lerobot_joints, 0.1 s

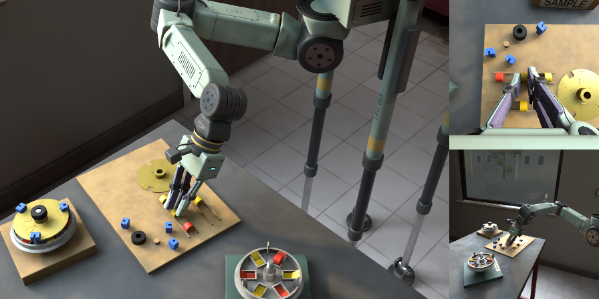R joints 28 102 -83 121 -104 84 80, 678 255 861, 45 12 -88, 25 -97 0, 13. Torso joints 574. Base. Camera 889 1048 1780, -27 -68 -68, -93 37 0
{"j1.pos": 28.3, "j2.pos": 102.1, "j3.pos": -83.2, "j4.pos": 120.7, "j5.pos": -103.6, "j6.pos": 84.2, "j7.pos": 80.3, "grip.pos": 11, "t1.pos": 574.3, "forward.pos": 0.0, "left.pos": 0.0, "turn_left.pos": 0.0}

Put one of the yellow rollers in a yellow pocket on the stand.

{"j1.pos": 27.5, "j2.pos": 103.9, "j3.pos": -80.7, "j4.pos": 118.9, "j5.pos": -100.1, "j6.pos": 85.7, "j7.pos": 77.0, "grip.pos": 0, "t1.pos": 574.4, "forward.pos": 0.1, "left.pos": 0.0, "turn_left.pos": 0.0}
